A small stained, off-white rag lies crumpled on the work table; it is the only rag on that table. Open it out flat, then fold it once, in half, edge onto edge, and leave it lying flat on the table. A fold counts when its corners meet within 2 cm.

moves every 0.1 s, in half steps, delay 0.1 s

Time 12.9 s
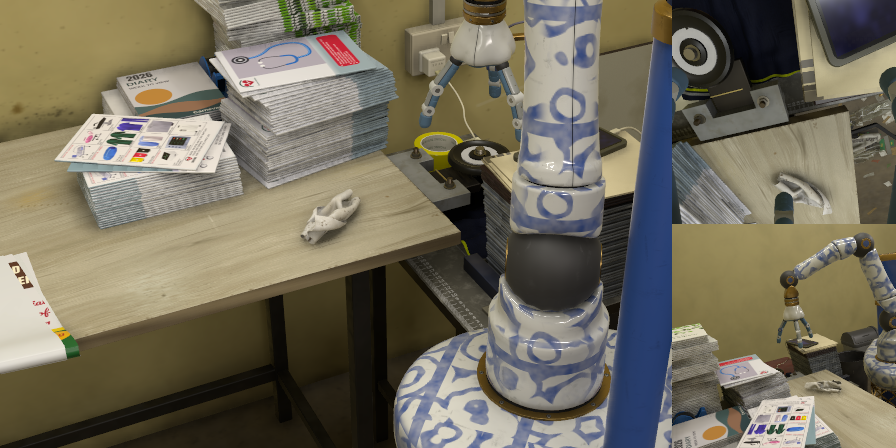C532 R540681616500600501464501407142t500418647i571541647m429541647e552595539

hold
R496500498500504500500t500506500i495497500m505497500
R491502494500510500500t500512500i490494500m510494500
R482502491500518500500t500511500i490494500m510494500
R472502487500526500500t500509499i491495499m509495499
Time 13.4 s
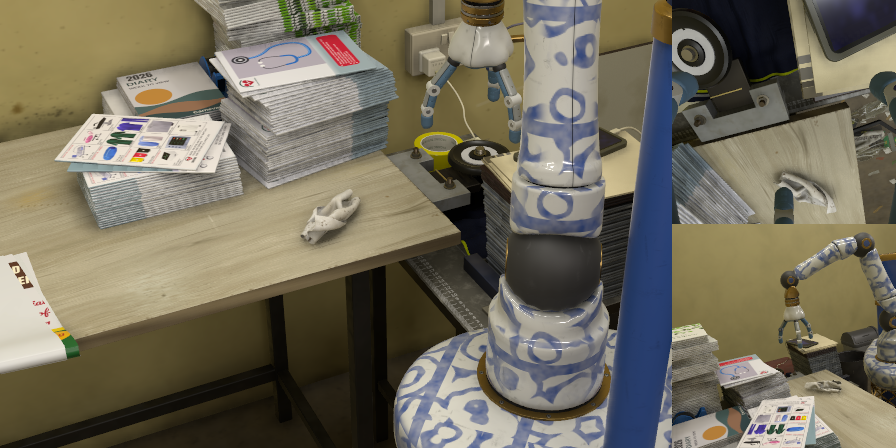C532 R539682615500600501459501409129t500427647i563536647m437536647e552595538

R466504485500532500500t500506500i491495500m509495500
R463506481500536500500t500505500i496498500m504498500
R462506480500536500500t500506500i496498500m504498500
R462504480500536500500t500499500i494497500m506497500
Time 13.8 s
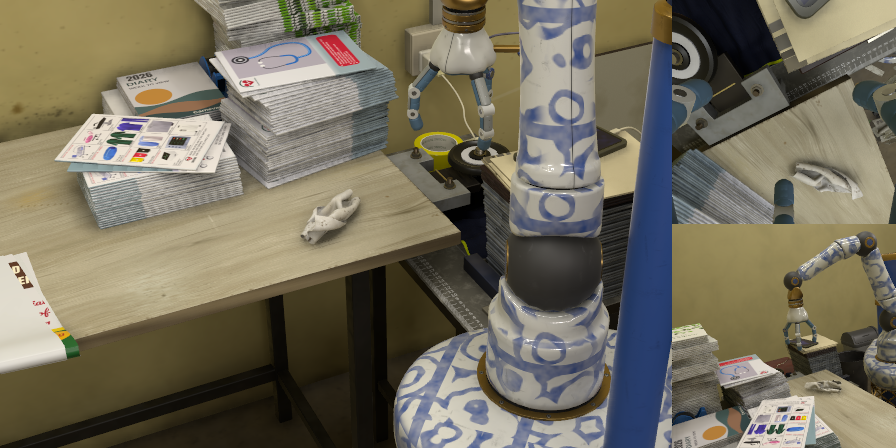C532 R533682612500600501442501419111t500435647i554531647m446531647e550595536

R462504480500536500500t500511501i478487499m522487499
R461504481498538501500t500501500i500499500m500499500
R461506481498538501500t500508500i496497500m504497500
R463506481500536500500t500498499i510506500m490506500
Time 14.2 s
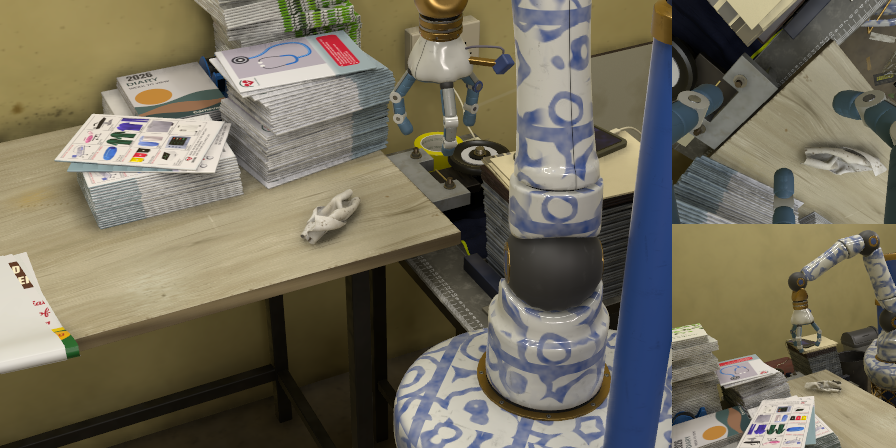C532 R524684608500600501420501440091t500442647i544525647m456525647e548594534

R463504481500536500500
R463504481500536500500
R462506482500538500500
R462506480500538500500
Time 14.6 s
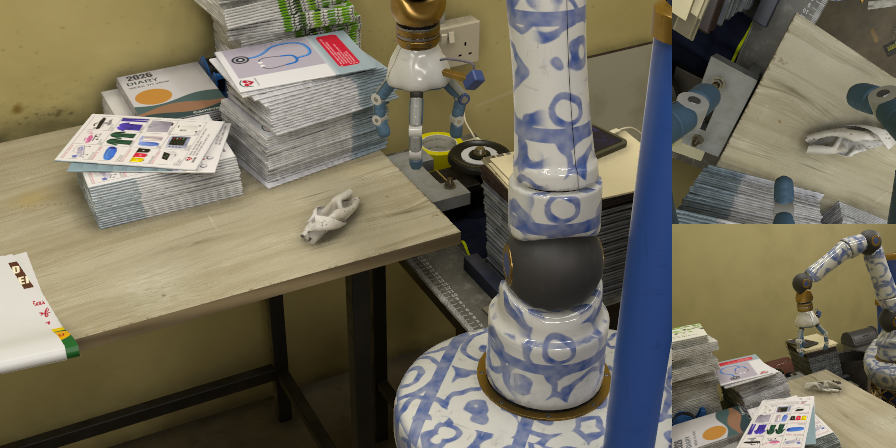C532 R516685604501600501407501463102t500441647i551530647m449530647e546594533

R462504480498536501500
R462504480498536501500
R462506482500536500500
R462506482500536500500
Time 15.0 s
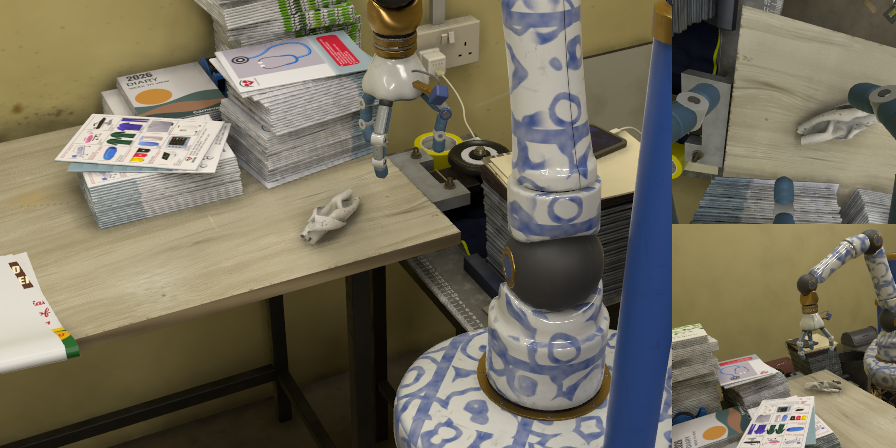C532 R508686600501600500401501490103t500441647i552530647m448530647e544594533

R463504481500536500500
R463504481500538500500
R462506480500538500500
R461506481501536502500
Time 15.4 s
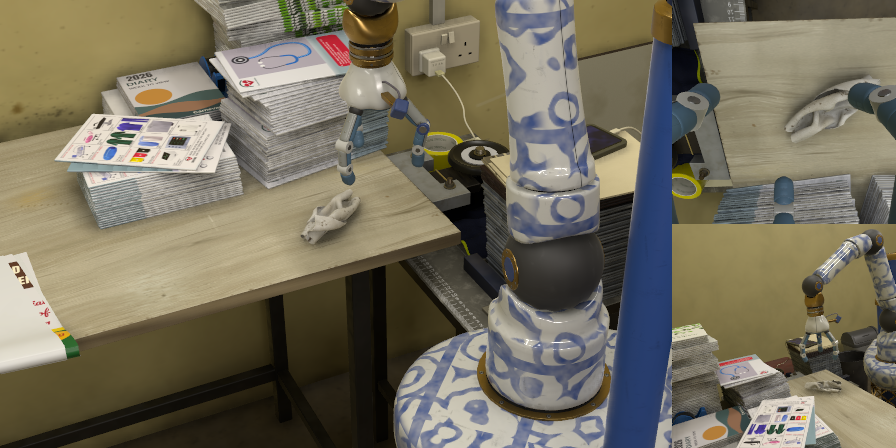C532 R501687596501600500401501513103t500441647i552530647m448530647e542594533

R462504482501536502500
R463504481498536501500
R463506481498536501500
R462506480500538500500
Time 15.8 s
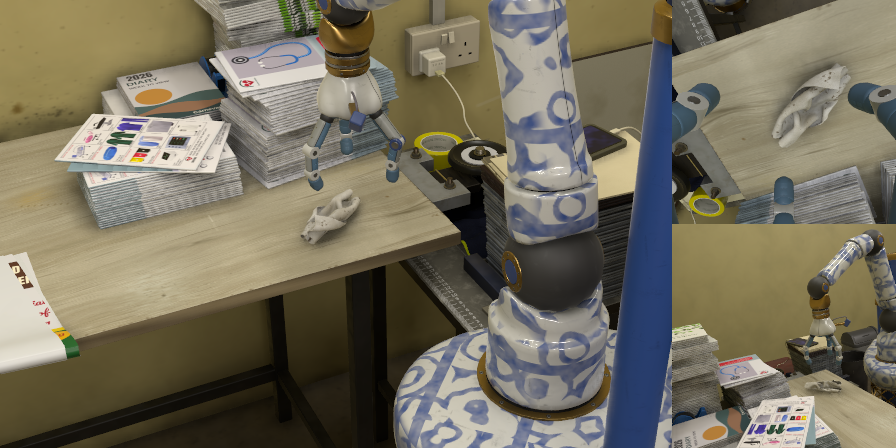C532 R493688592500600500408500539103t500441646i552530647m448530647e540594533

R462504480500538500500
R462504482500536500500
R464506483500536500500
R466506482500534500500
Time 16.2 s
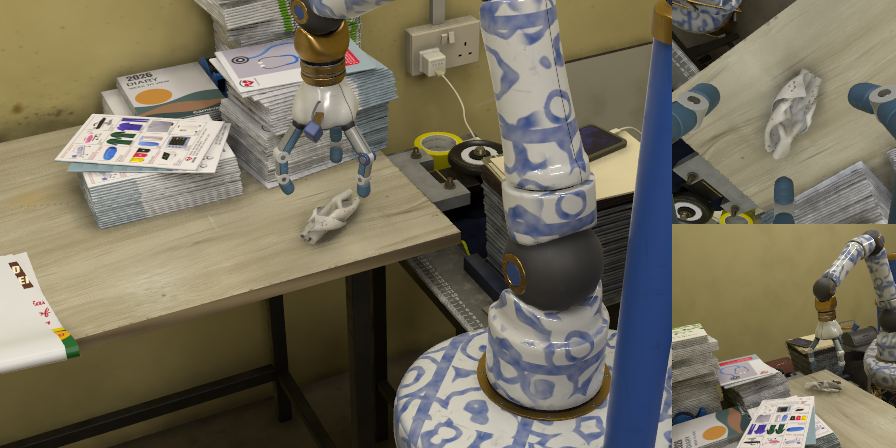C532 R484689587501600500424500565103t500441646i552530647m448530647e537595534

R471504486501528502500
R479502490501520502500
R489500495498510501500
R496500498
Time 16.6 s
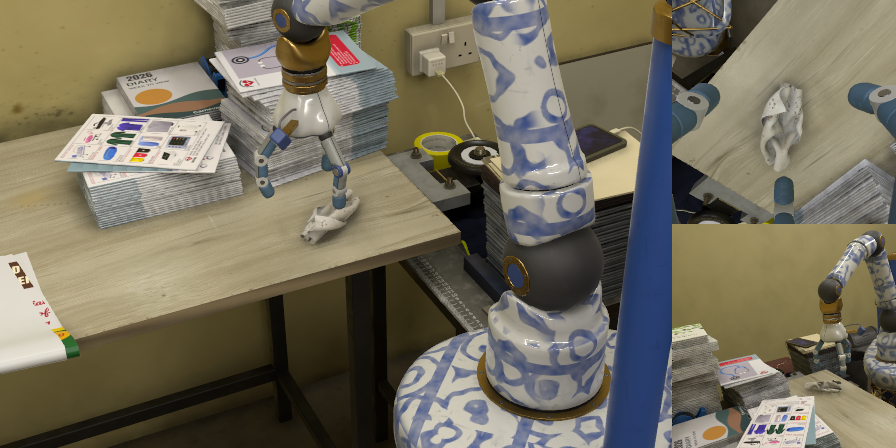C532 R478690585500600500437500578103t500441647i552530647m448530647e534596534

R500500500500500500500
hold
Rt500503500i499499500m501499500
Rt500527500i481489500m519489500
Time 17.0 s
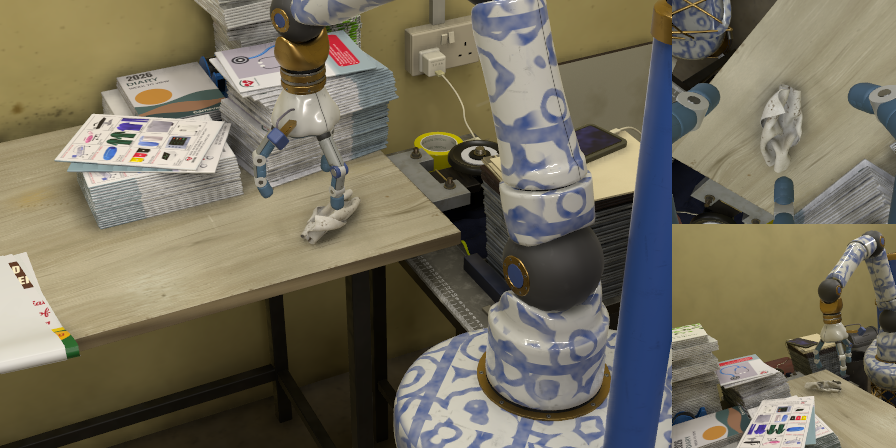C532 R478690585500600500438500578103t500441646i552530647m448530647e534596534

Rt500518504i487492503m513492503
Rt500516503i489494503m511494503
Rt500517501i489494502m511494502
Rt500521498i487493500m513493500
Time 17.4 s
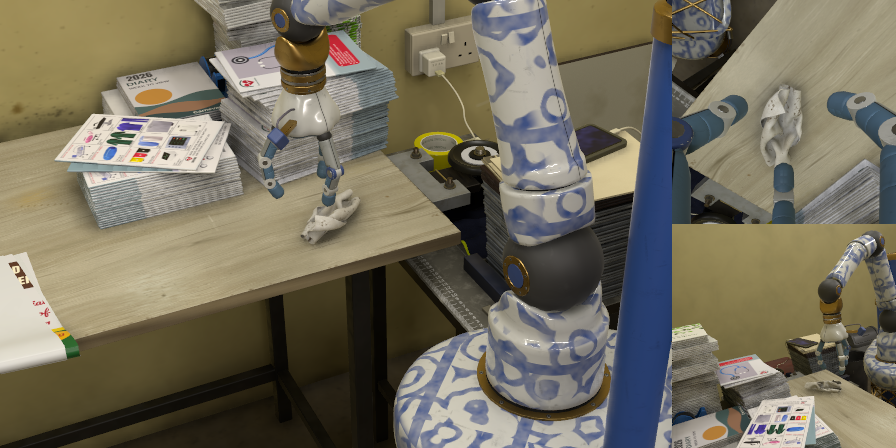C532 R478690585500600500437500578067t500463650i538522650m462522650e534596535

Rt500522497i486492500m514492500
Ri486492498m514492498
Ri486492498m514492498
Ri487492497m513492497
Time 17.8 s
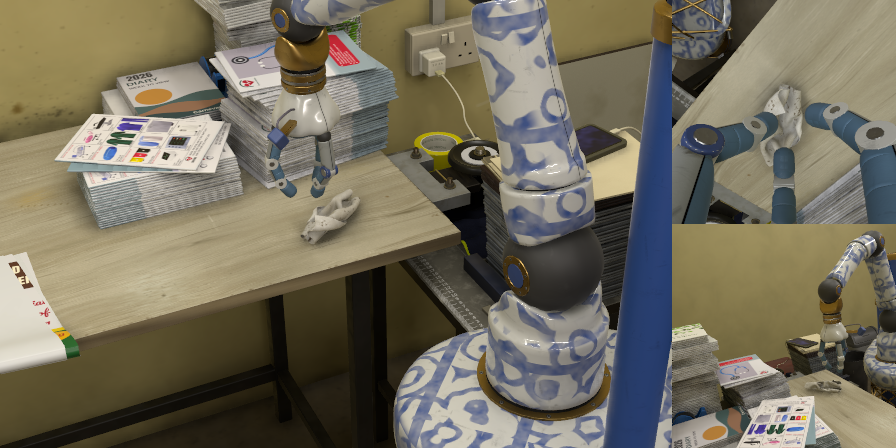C532 R478690585500600500437500578025t500487647i521512649m479512649e534596535

hold
hold
hold
R501502502
R502510511496502498500
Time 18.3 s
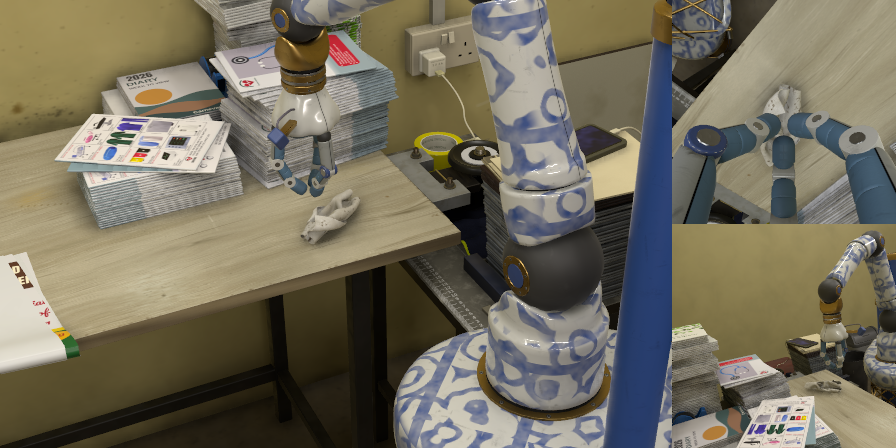C532 R478690585500600500437500578008t500488647i511506647m489506647e534596535

R507522522494504494500
R513540537490504492500
R517552547489504491500e480532567
R513560537491504494500
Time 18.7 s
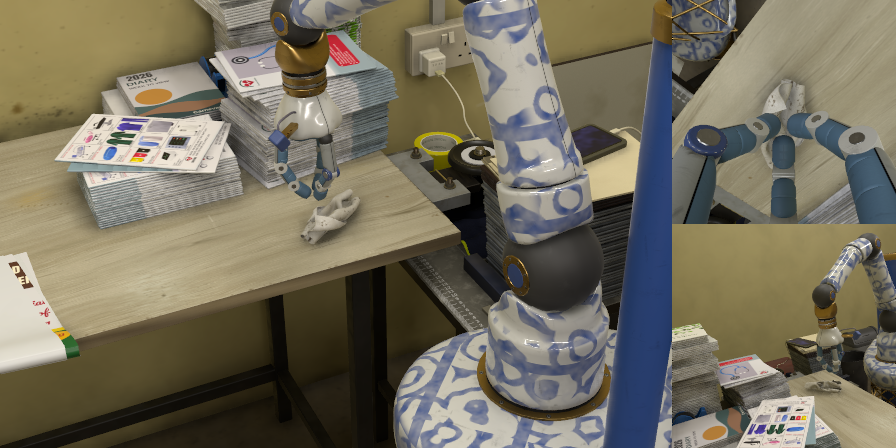C532 R480695589503600496439506579007t500488647i510506647m490506647e531598540

R508558519
R503548505
R501536502
R500526500
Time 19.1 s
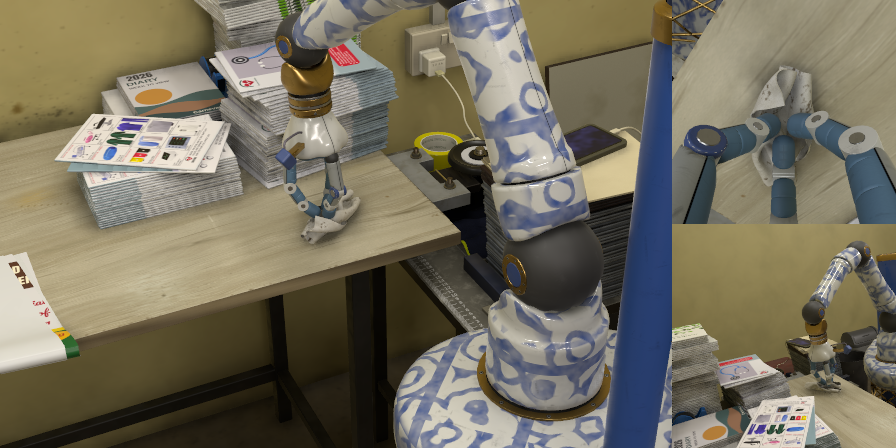C532 R482707594506599491441511580007t500488647i510506647m490506647e528603550

R499520498
R499512498
hold
R500502500
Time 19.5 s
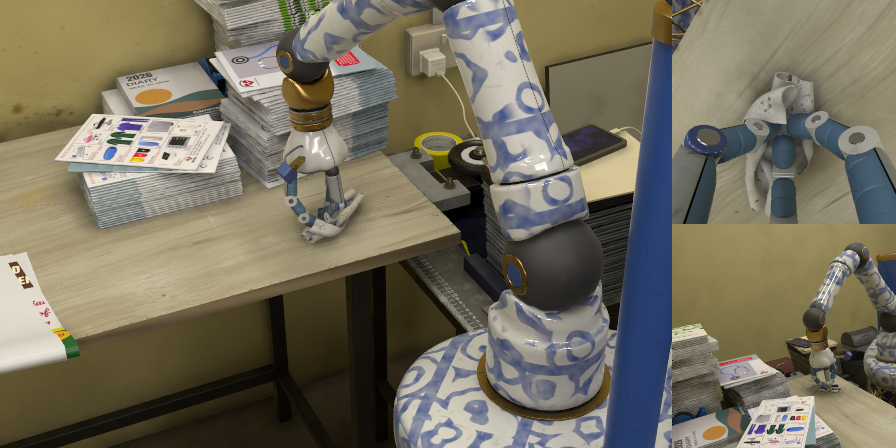C532 R482711594506599492441510580007t500488647i510505646m490505647e527605551

hold
Rt500489500
Rt500486499
Rt500475504
Rt500470504
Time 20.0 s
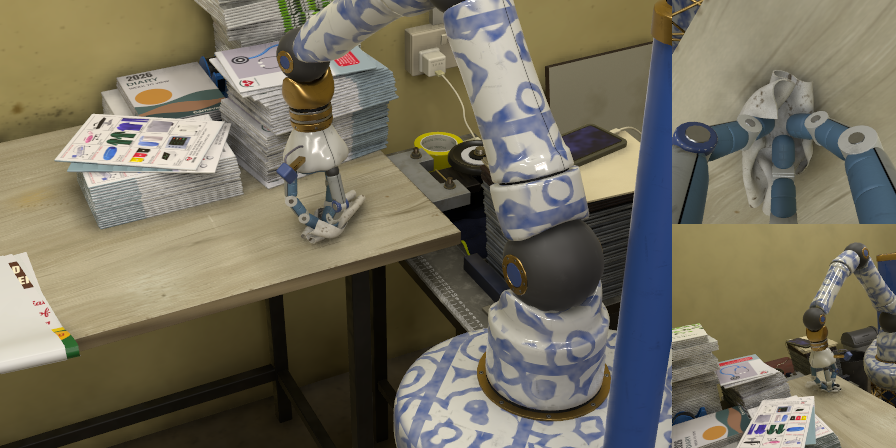C532 R482711594506599492441510580012t500480646i510505646m490505646e527605551

Rt500470502
Rt500473498
Rt500478496
hold
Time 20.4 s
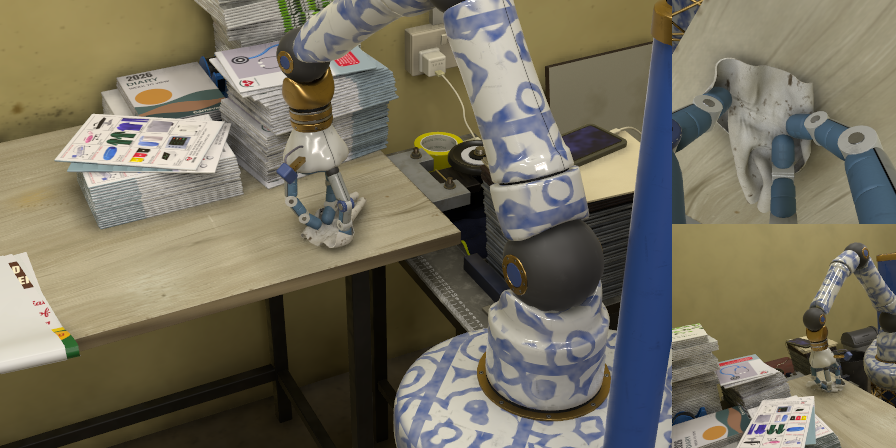C532 R482711594506599492441510580035t500444650i510505646m490505646e527605551

hold
hold
hold
R502502499509500506500
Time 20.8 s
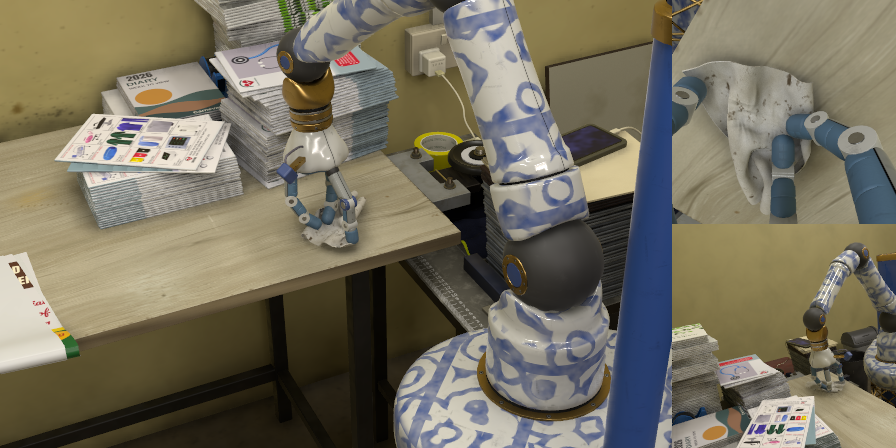C532 R482711594506599492441510580044t500431646i510505646m490505646e527605551

R502502496515500512500
R502502496513500508500
hold
hold
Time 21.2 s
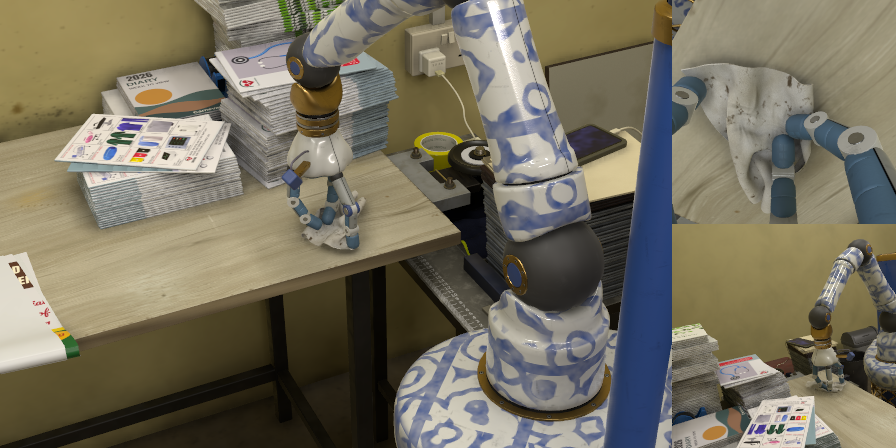C532 R482711594501600499441501580044t500431646i509505646m491505646e529602548

Rt500511501
Rt500520500
hold
hold
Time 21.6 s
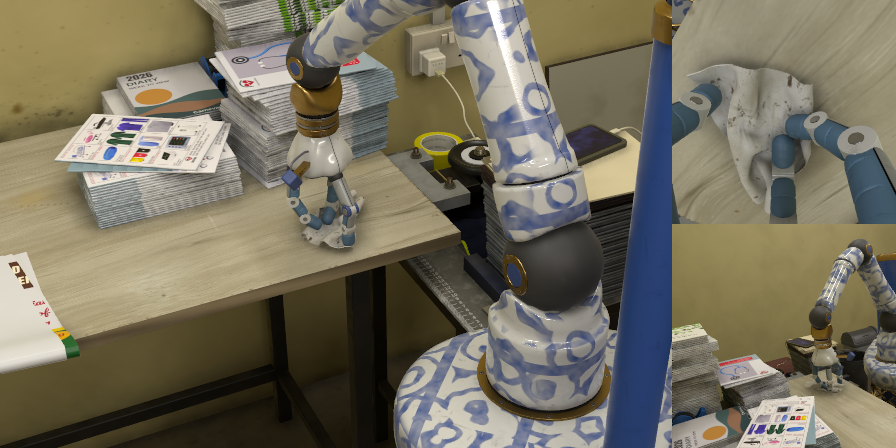C532 R482711594501600499441501580037t500442647i509505646m491505646e529602547

hold
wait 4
R500484500t500513500i526516500m474516500
R498466501t500508500i536521498m465522498
R494448499500506500500t500499500i532519498m469519498
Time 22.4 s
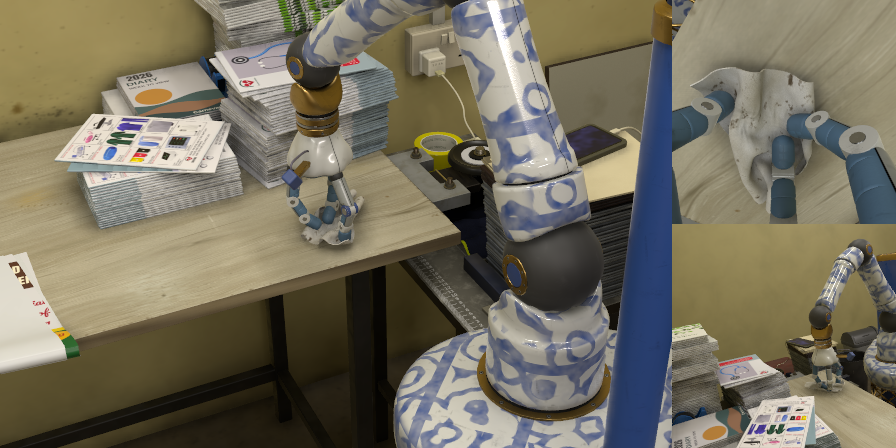C532 R482710594501600499441501580037t500454647i514508647m486508647e530602547

R491442497500512500500t500488500i519511499m481511499
R487450494500522500500t500484500i512507501m487507501
R484464494500532500500t500485500i510506501m489506501
R479472495501538502500m493504501
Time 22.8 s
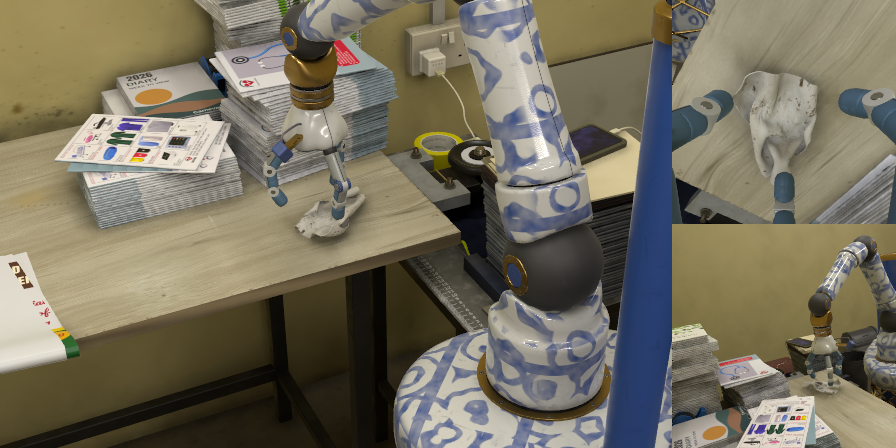C532 R480699593500600500448501585091t500448647i547527646m453527646e531599542

R480474492500538500500
R480476492500534500500
R481478493500530500500
R485484496500524500500
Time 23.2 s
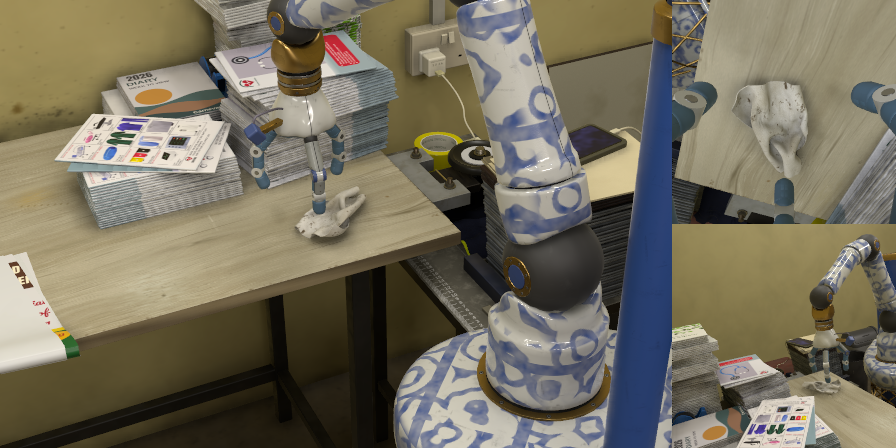C532 R476694591500600500472500596108t500438647i553531646m446531647e530598540

R491488497500518500500
hold
hold
hold
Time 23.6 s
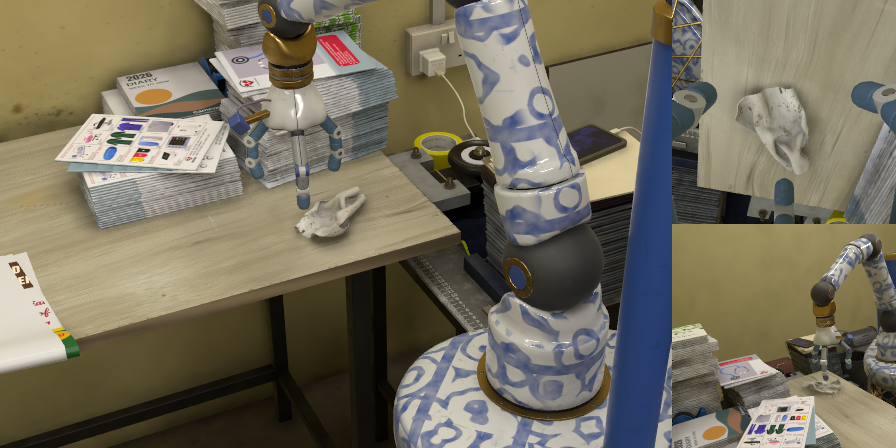C532 R474691591500600500485500599108t500438647i554531646m446531647e529598539

Rt500513500i492495500m508495500
Rt500528500i482489500m519489500
Rt500526500i483490501m518489500
Rt500520499i485491500m516491500
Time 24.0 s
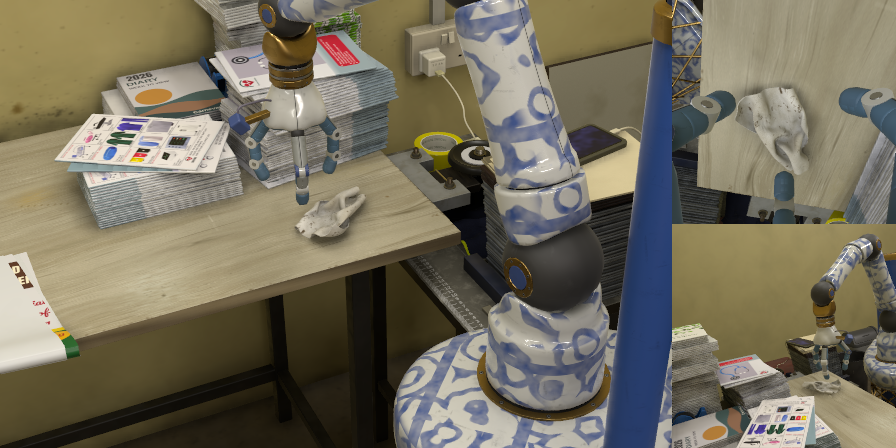C532 R474691591500600500485500599077t500458647i542524647m458524647e529598539

Ri486492500m514492500
Ri489494500
Rt500501500
hold
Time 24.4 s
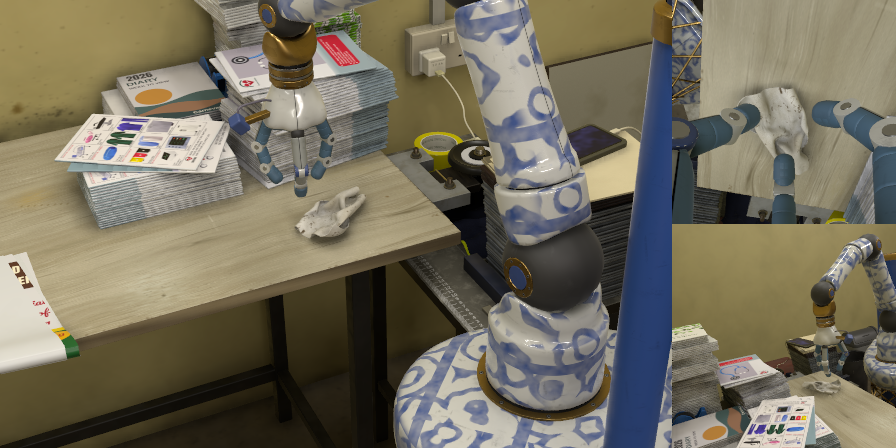C532 R474691591500600500485500599046t500471646i528516647m473516647e529598539

hold
hold
R503502501500508500500
R506506501500516500500
R511512502500524500500
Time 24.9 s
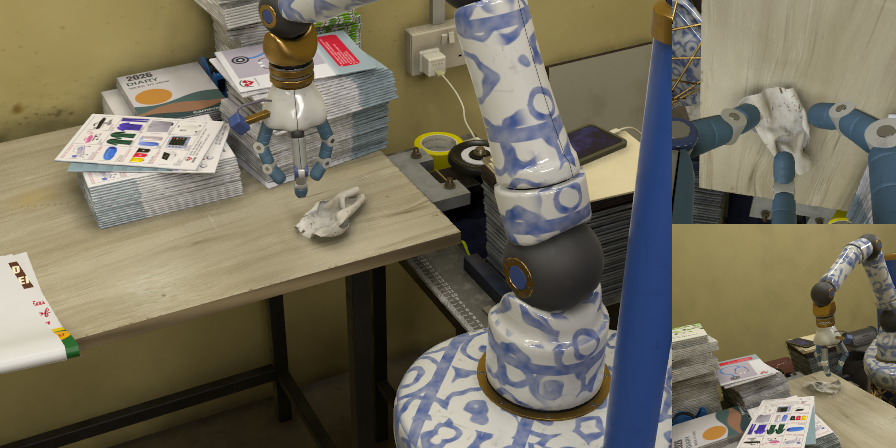C532 R474692591500600500489500599041t500471646i525514647m475515647e529598539

R515516504500532500500
R518518505500538500500
R516518506500538500500
R518520505502540499500
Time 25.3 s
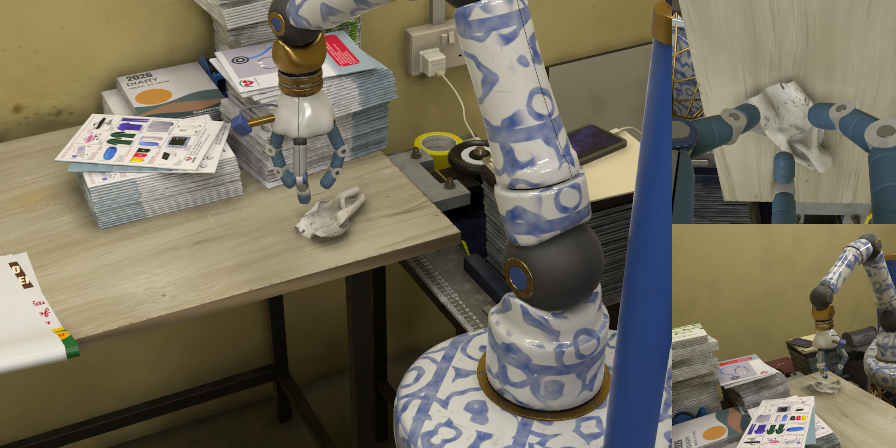C532 R477695592500600500512500599041t500471646i525514647m475515647e529598539

R518520505502540499500
R517520503500540500500
R512522504500536500500
R511532502500526500500
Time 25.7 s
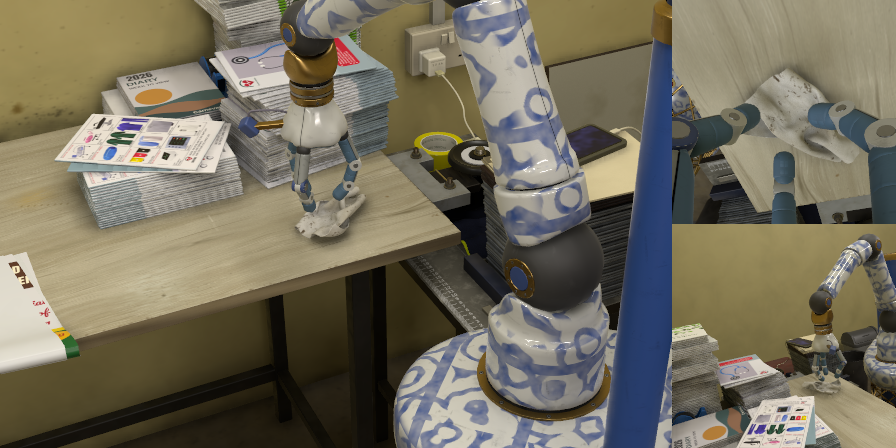C532 R481699593500600500540500592041t500471646i525514647m475515647e529598539

R508542502500516500500
R507544503
R503542501e495510521
R500532500
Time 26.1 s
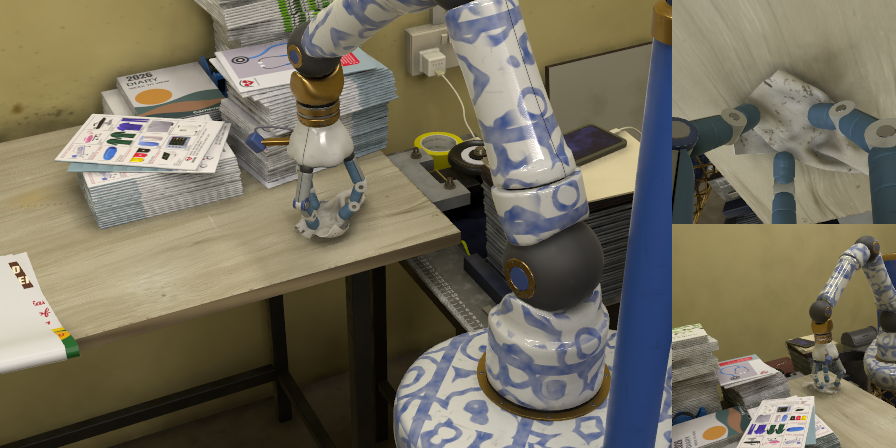C532 R482708593500600500549500587041t500471646i525514647m475515647e527600542

R500524500
hold
hold
hold
hold
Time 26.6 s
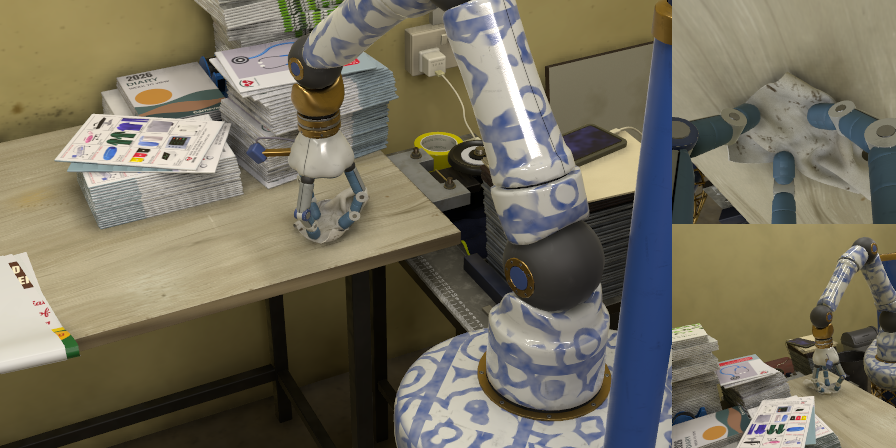C532 R482711593500600500549500587040t500471646i525514647m476514646e527601544

Rt500508500i492495500m509495501
Rt500516500i491495501m509495502
Rt500516500i491495501m509495502
Rt500518496i489494499m510494499
R499510498t500514496i488493497m510494498
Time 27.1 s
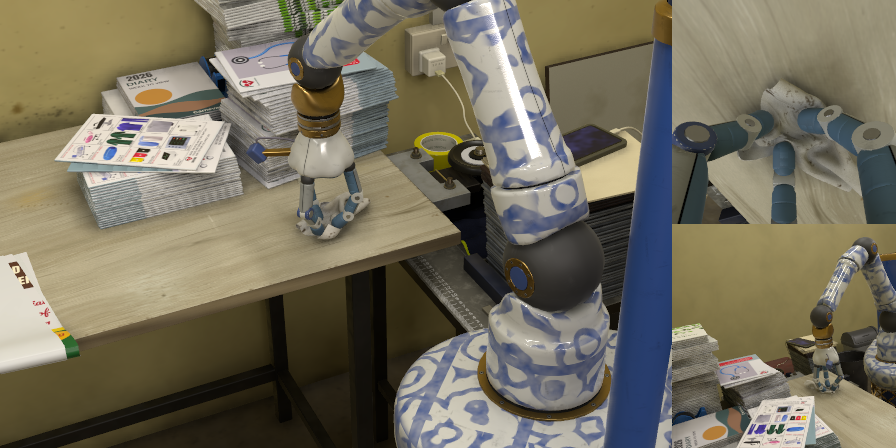C532 R482711593500600500549500587021t500482647i518510647m485509646e527601544

Ri490494497
hold
hold
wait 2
R497490499493504507500
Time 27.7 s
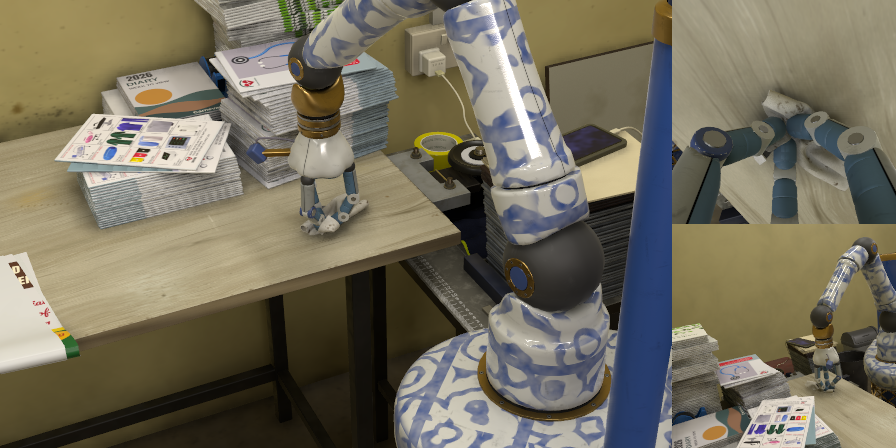C532 R482711593500600500549500587003t500493646i510505647m491506646e527601544

R493470497488508515500
R488446496482510524500
R485428496480512531500
R482426495478512532500
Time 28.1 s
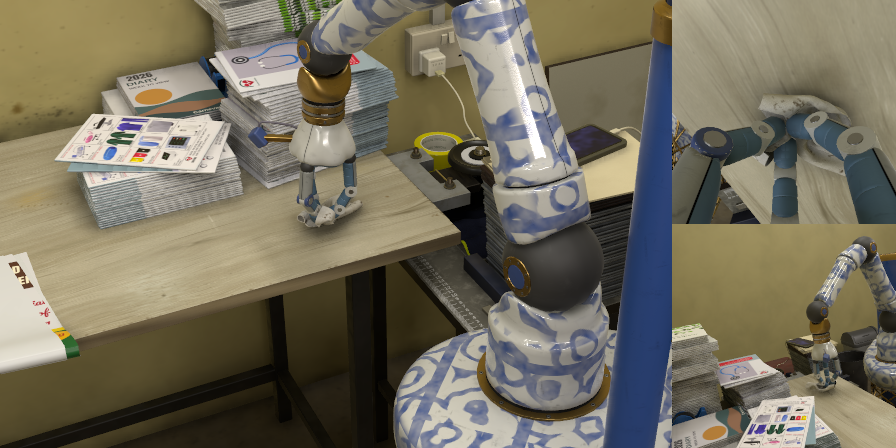C532 R481707592493600495552508585003t500493646i510505647m491506646e530600543

R477432491476512533500
R476448492475512531500
R478464493472510531500
R481478493471508529500
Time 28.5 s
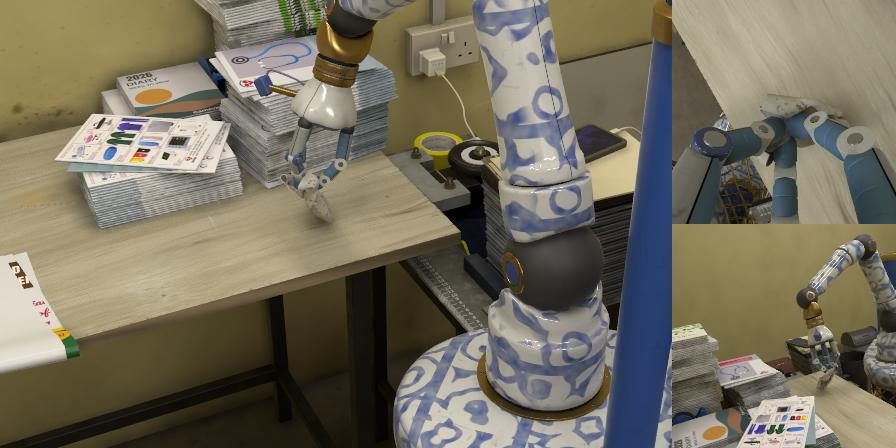C532 R476692590470594481555533577003t500493646i510505647m491506646e536598542

R485486496471506529500
R487490494471506529500
R485492496471506529500
R484492494470506527500
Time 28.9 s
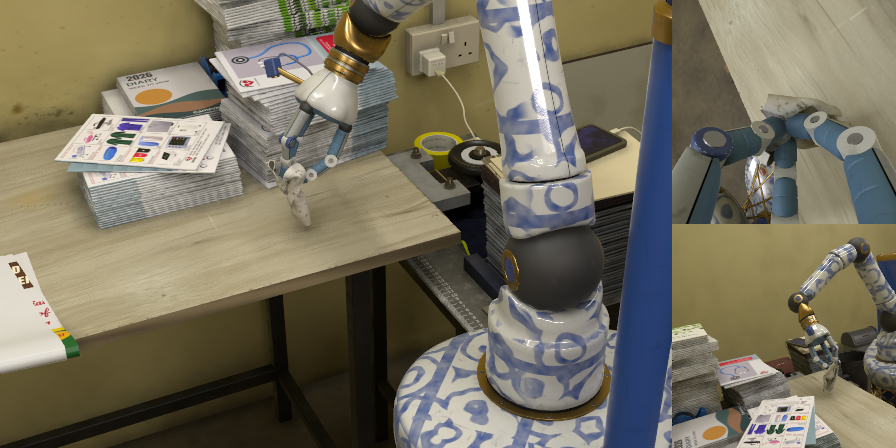C532 R472687589451580466549558565003t500493646i509505647m491506646e539600548

R483494492468506528500
R483496492471506529500
R481496493471506529500
R480496492471506529500
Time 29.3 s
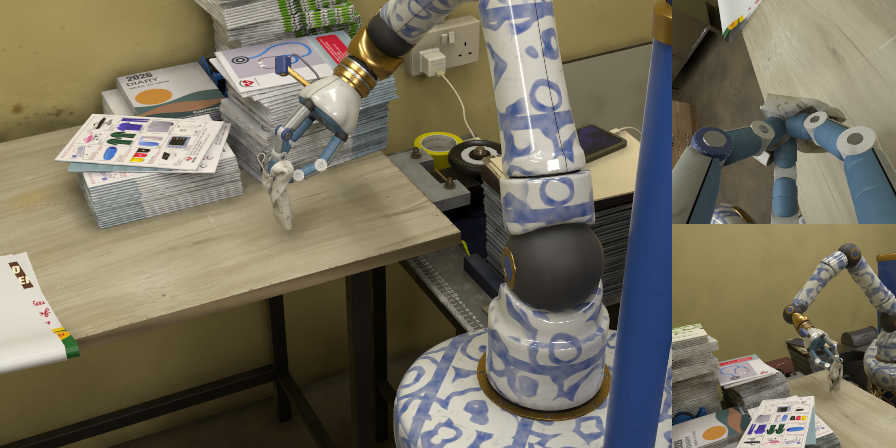C532 R468685587433557452536581546003t500493646i509505647m491506646e540604556

R480498492470506527500
R479498490470506527500e515536548
R479498490471506529500e515538548
R482498491471506529500
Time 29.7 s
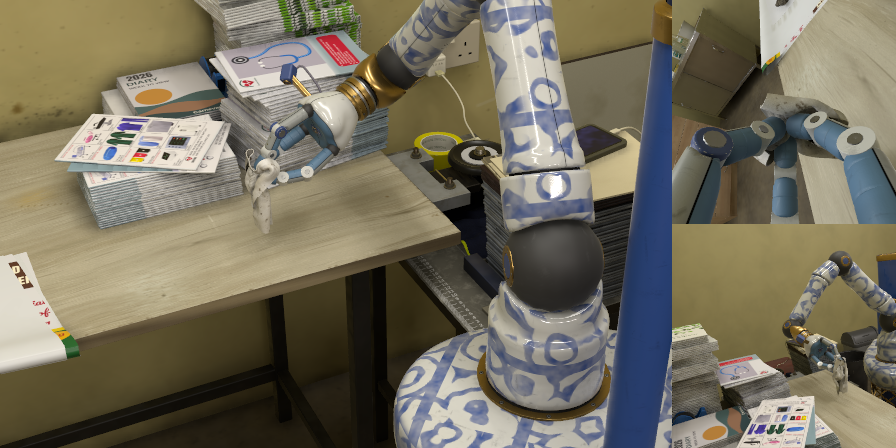C532 R463684585422531446520594526003t500493646i509505647m491506646e542611565

R479500490471506529500
R478498488471506529500
R479498490472506526500
R483498492477504523500
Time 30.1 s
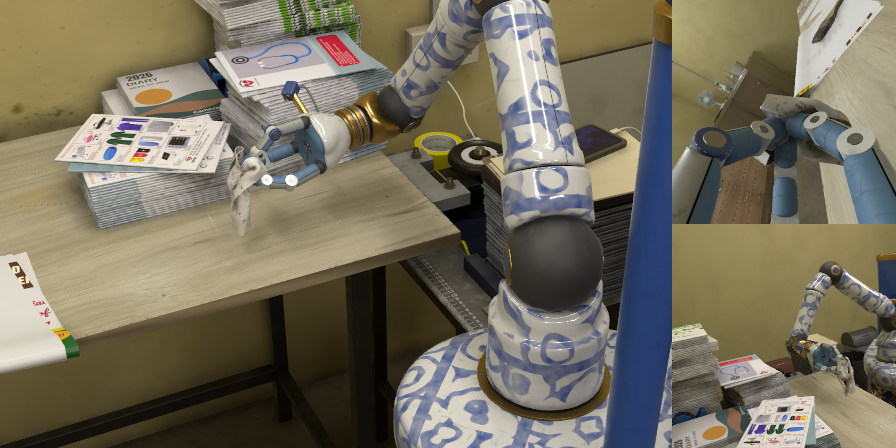C532 R458682582416503445500600505003t500493646i509505647m491506646e544619574

R487500494481504518500
R492500496
hold
R500498500498500501500
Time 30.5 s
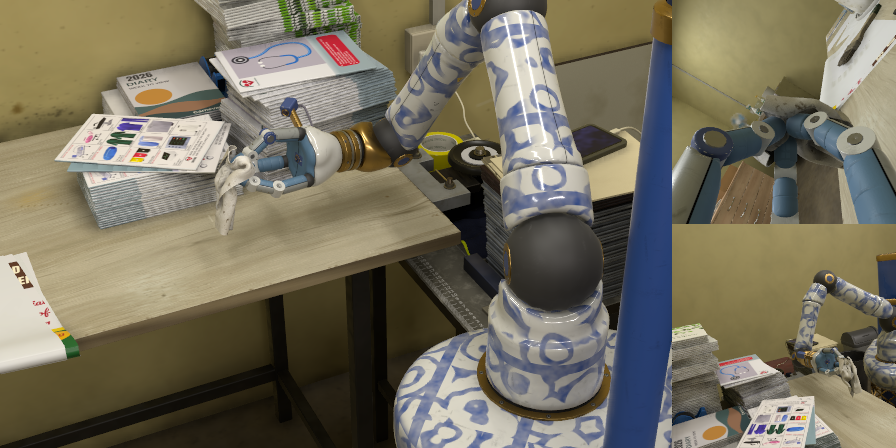C532 R455682581416485448487599492003t500493646i509505647m491506646e544626580

R500500500
hold
hold
hold
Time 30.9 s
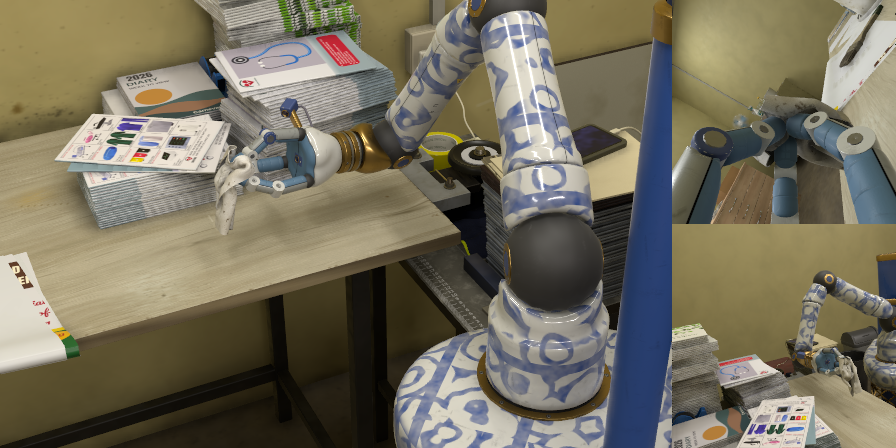C532 R455682581416484449487599491003t500493646i509505647m491506646e544626580

hold
hold
hold
R508512504503500501500
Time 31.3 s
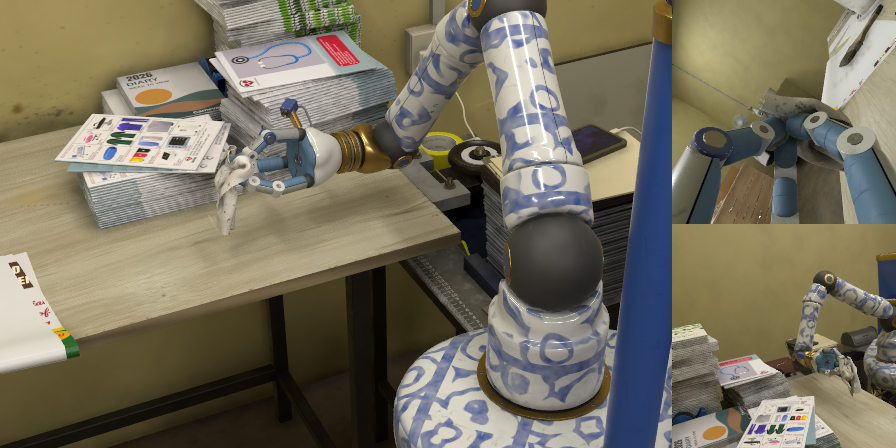C532 R455682581416484449487599491003t500493646i509505647m491506646e544626580

R519526511
R536542522504500495500
R549550527507498488500
R559548535511498481500
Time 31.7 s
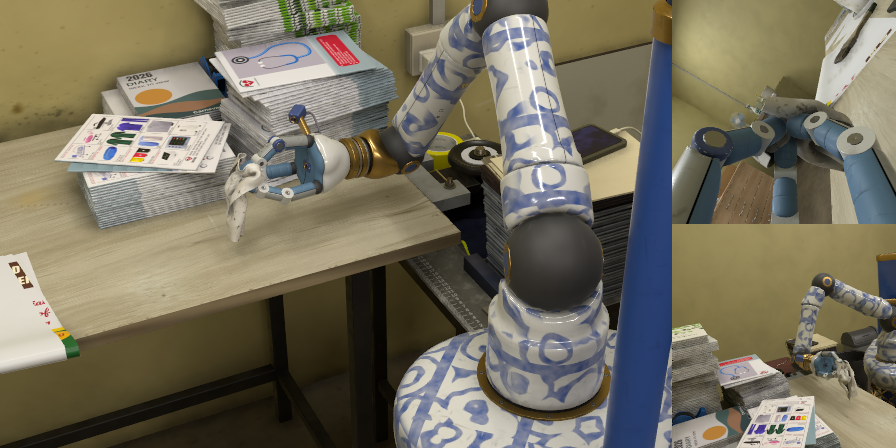C532 R459687584415486448488599493003t500493646i509505647m491506646e545629582

R562542538517500474500
R553534532520500469500
R539528522521500467500
R528524517521500467500
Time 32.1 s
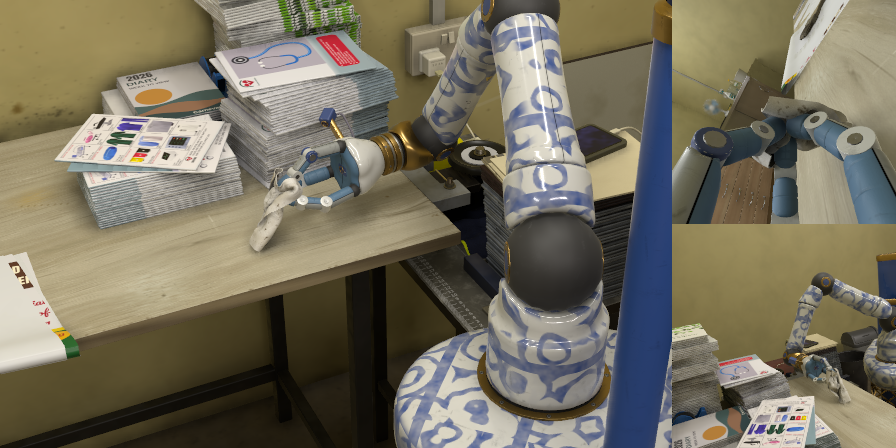C532 R470696590415502448502600502003t500493646i509505647m491507646e548627581

R526522517521500467500
R527520518519500468500
R533516521517500472500
R549512530511500481500
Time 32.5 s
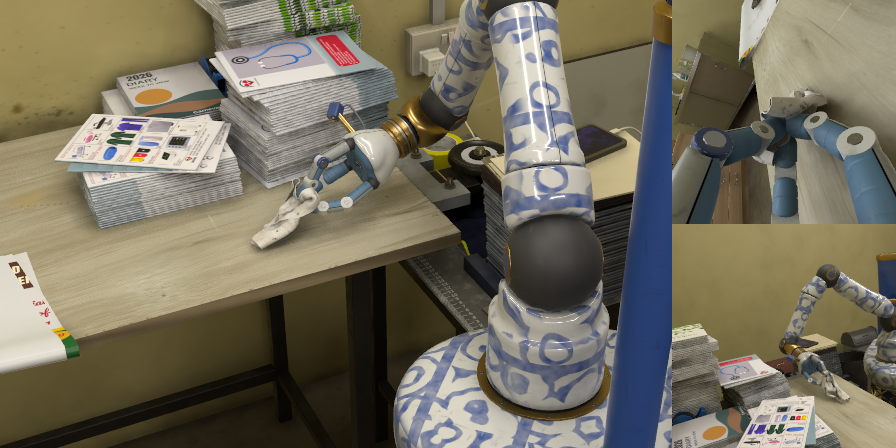C532 R477702594419530450525595516003t500493646i509505647m491507647e546620575

R562506538507500488500
R555502535
R537500523
R519500511
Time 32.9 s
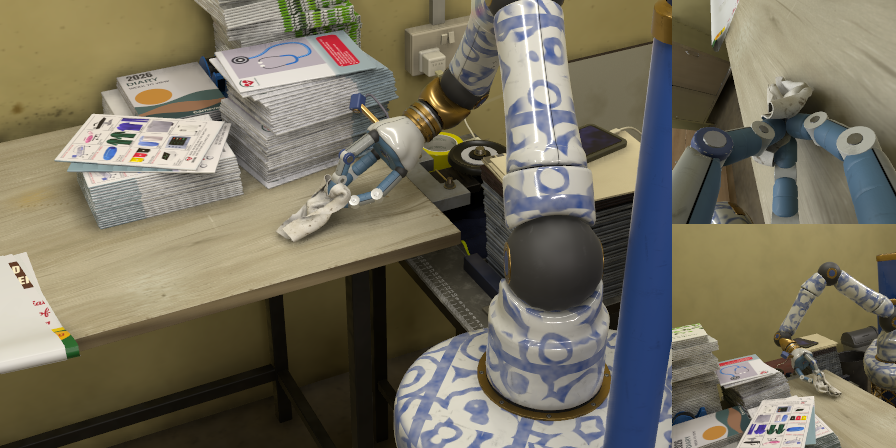C532 R489704602423544453537590523003t500493646i509505647m491507647e548619575

hold
hold
hold
R500498500504498492500t500491501i504503500m495501500
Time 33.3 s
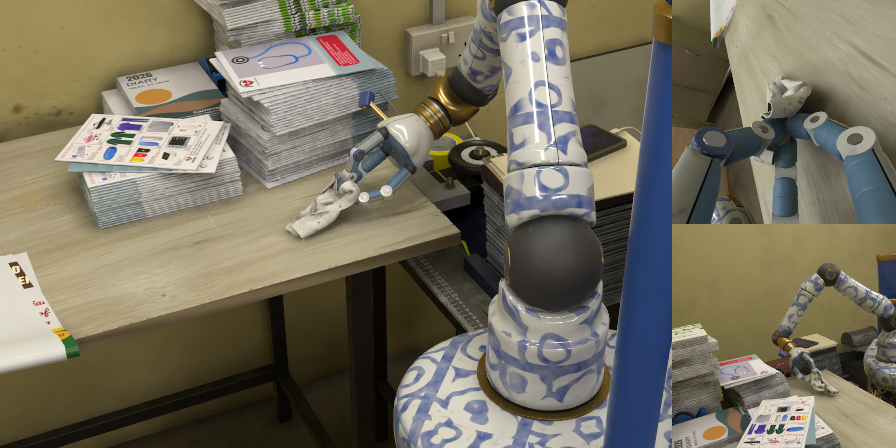C532 R491704603423544453537590523003t500493646i509505647m491507647e549620575

R498498501509498484500t500483501i510506500m489504500
R500496500511500481500t500476500i517510499m482508499
R504492502513500479500t500481500i516509500m484509500
R511486505515500476500t500485500i515509500m485509500
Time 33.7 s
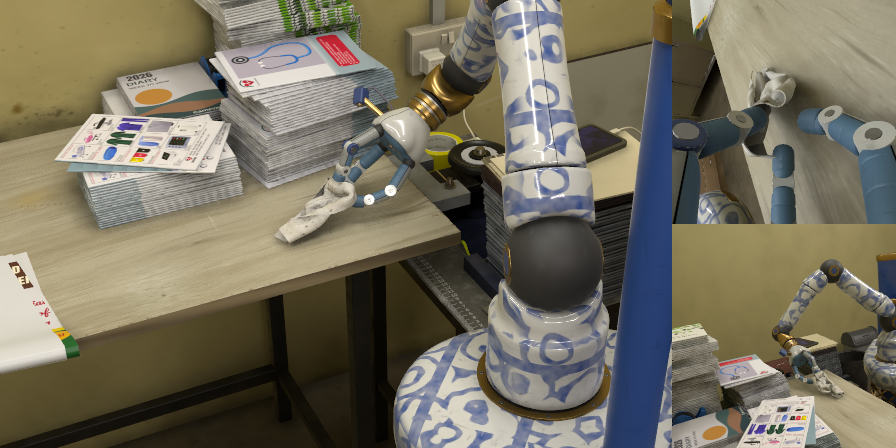C532 R491704603429554456546584529034t500473646i521512646m479511646e547617572

R513478508517500472500t500487500i514508500m486509500
R513468508519500471500t500485500i515509500m485509500
R512460507519498468500t500484500i516509500m485509500
R501456502519498468500t500483500i516509500m484509500
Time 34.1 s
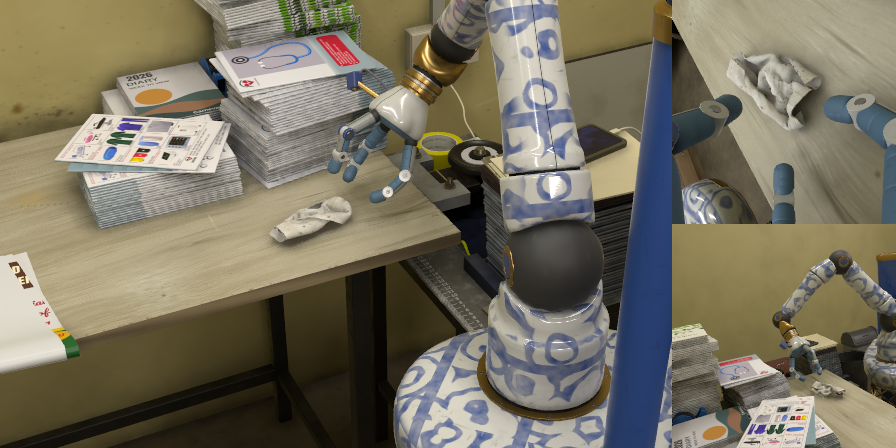C532 R494700605441573464562569538074t500454647i538522646m461522646e544609563

R489458495520498469500t500486500i513507500m487508500
R483472490519488478500m492505500
R479486487517476486500
R474496486515470490500t500499500
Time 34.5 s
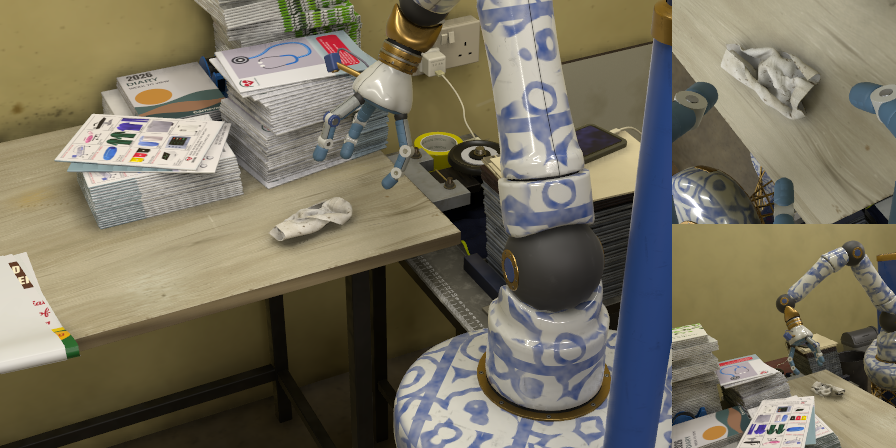C532 R493693604457586472571551548105t500439647i552530647m447530647e539602552

R471496481516468492500
R467496479516468492500
R463496477514468493500
R458496473514470493500
